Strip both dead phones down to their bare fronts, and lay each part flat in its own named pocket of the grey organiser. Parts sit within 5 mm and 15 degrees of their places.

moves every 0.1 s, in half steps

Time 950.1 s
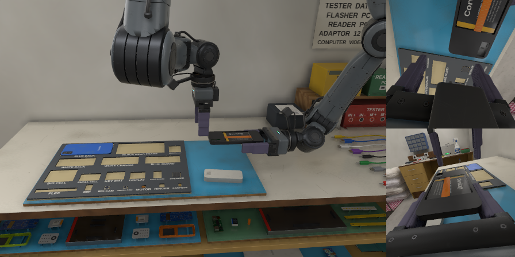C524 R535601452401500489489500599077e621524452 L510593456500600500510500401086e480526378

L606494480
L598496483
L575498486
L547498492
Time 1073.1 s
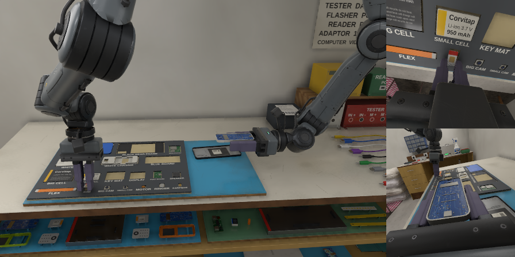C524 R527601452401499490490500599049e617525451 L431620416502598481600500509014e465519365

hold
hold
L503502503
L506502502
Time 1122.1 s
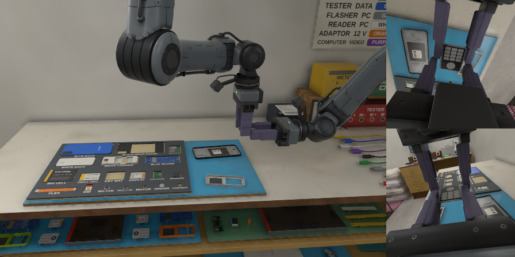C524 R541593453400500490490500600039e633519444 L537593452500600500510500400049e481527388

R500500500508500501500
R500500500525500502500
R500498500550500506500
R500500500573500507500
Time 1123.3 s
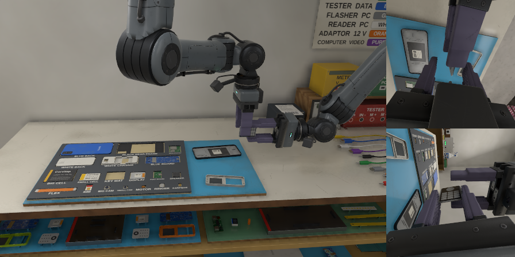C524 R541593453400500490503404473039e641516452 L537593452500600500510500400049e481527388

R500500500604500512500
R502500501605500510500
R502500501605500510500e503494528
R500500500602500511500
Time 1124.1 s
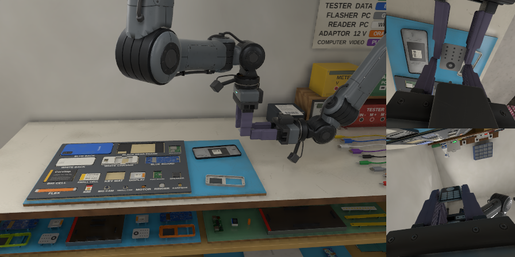C524 R541593452400500490510500400039e642515460 L537593452500600500510500400049e481527388

hold
R500500500
hold
hold
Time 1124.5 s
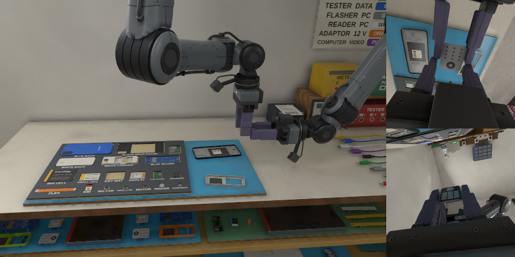C524 R541593453401500490510500401039e642514461 L537593452500600500510500400049e481527388

L500504500
L500508500500500500497
hold
hold
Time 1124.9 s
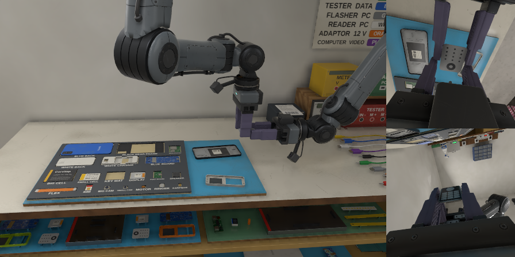C524 R541593453401500490510500401039e642515461 L537594452500600500510500400046e480527389

hold
L501500498500500500497
hold
L500500500500500500497
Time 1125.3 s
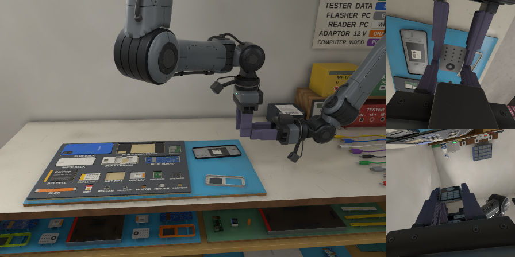C524 R541593453401500490510500401039e642515461 L537594452500600500510500400040e480527389

hold
L500500500500500500497
hold
hold
L500500500500500500496
L500500500500500500509
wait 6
R500500500502500501510
R500500500502500501508
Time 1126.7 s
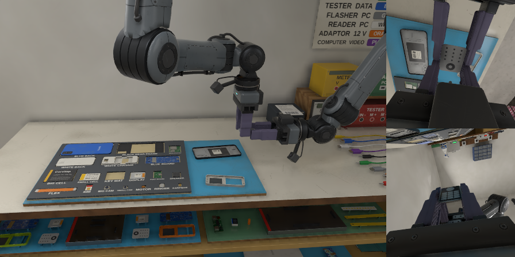C524 R541593453401500490510501401039e642515461 L537594452500600501510500400040e480527389

hold
hold
R506500501
R514500502
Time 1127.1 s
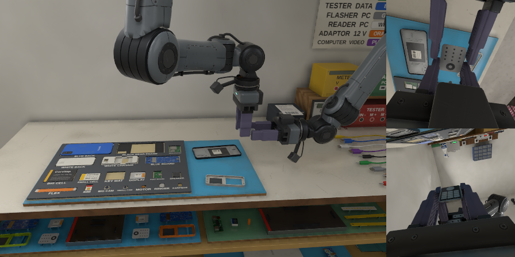C524 R542593453401500490510501401047e642514461 L537594452500600500510500400040e480527389

R529500504
R544500504
R546500504 L494502499
R535500504 L482504497
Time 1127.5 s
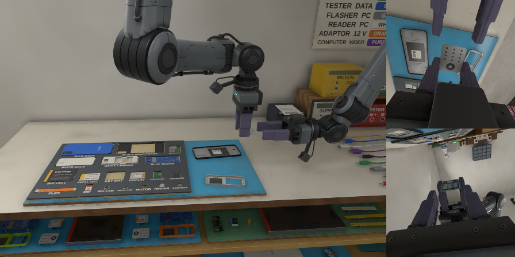C524 R551593454401500490510501401047e645512461 L536594452500600500510500400040e479527389

R519500502 L457510493
L429518487
L411524484
L403526483
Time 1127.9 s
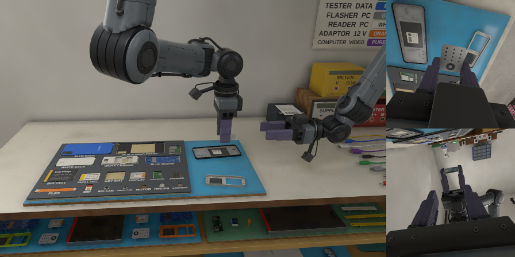C524 R552593454401500490510501401047e647511461 L520599449500600500510500400040e471525384

L403526483e431480479
L401526482
L399524483
L401526482
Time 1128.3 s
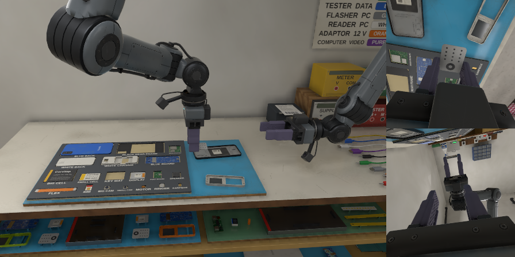C524 R552593454401500490510501401047e647511461 L498604445500600500510500401040e456520379

L401526482
L400526484
L400526484
L401526482
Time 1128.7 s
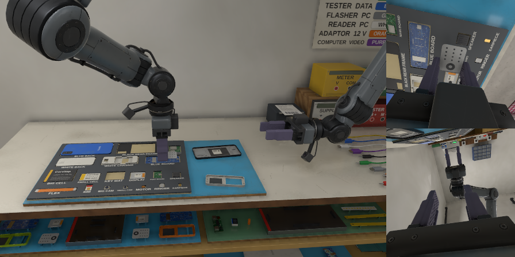C524 R552593454401500490510501401047e647511461 L476610441500600500510500401040e444513376

L399526481
L401524482
L403524483
L403526483
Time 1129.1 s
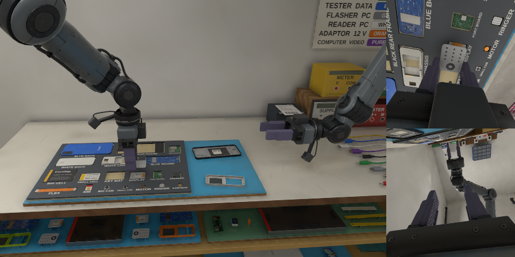C524 R552593454401500490510501401047e647511461 L454616437501600500510500401040e436506374

L413526485
L431524488
L457520493
L480514496
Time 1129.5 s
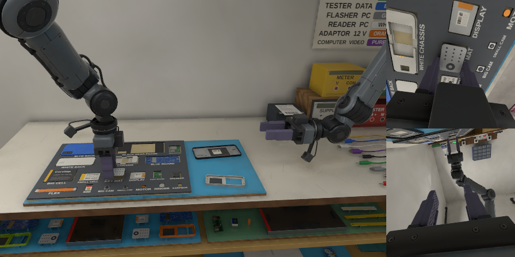C524 R552593454401500490510501401047e647511461 L441620435501600500510500401040e433504375

L494508498
L500504500
hold
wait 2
L503502499
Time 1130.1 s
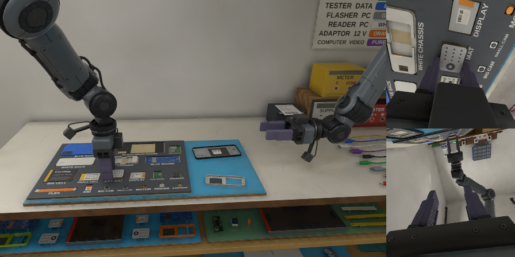C524 R552593454401500490510501401047e647511461 L441621435500600500510500401040e433504375

L503504499
hold
L500502500500500500510
L500502500500500500506
L500502500
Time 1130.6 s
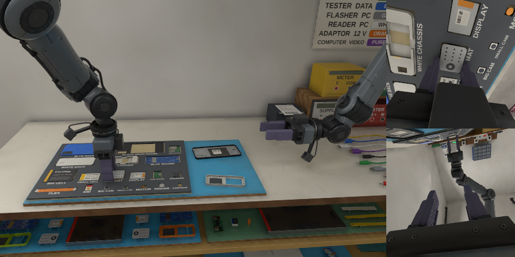C524 R552593454401500490510501401047e647511461 L441622435500600500510500401040e433504375

hold
hold
hold
hold
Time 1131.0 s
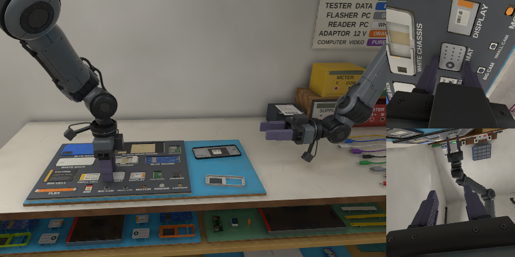C524 R552593454401500490510501401047e646511461 L441622434500600500510500401046e433504375

hold
hold
L500490500
L500476500
L500456500
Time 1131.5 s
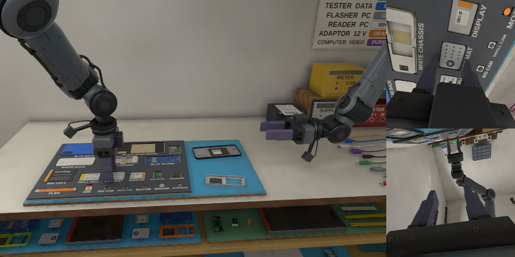C524 R552593454401500490510501401047e647511461 L442619435500600500510500401046e432503374

L498438499
L498430499
L498432499
L502448501
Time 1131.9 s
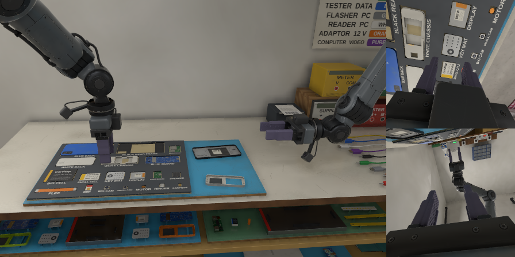C524 R552593454401500490510501401047e647511461 L441605434500600500510500401046e427497370

L500468500
L500486500
hold
hold
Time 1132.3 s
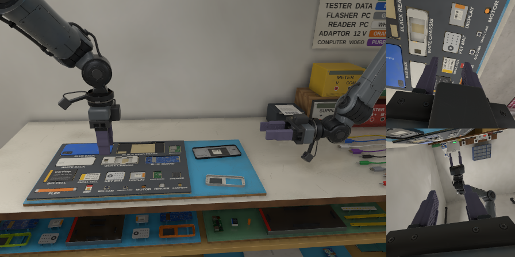C524 R552593454401500490510501401047e647511461 L441601434500600500510500401046e426495370

hold
hold
hold
hold
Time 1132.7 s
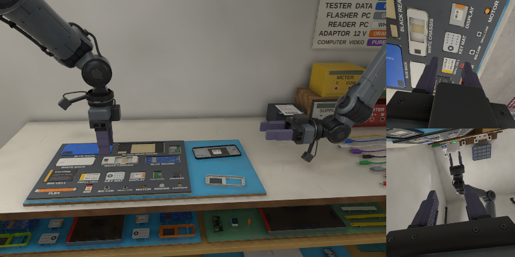C524 R552593454401500490510501401047e647511461 L441601435500600500510500401046e426495370

hold
hold
hold
hold
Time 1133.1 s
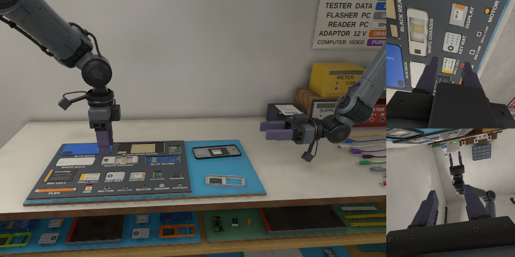C524 R552593454401500490510501401047e647511461 L441601435500600500510500401046e426495370

done
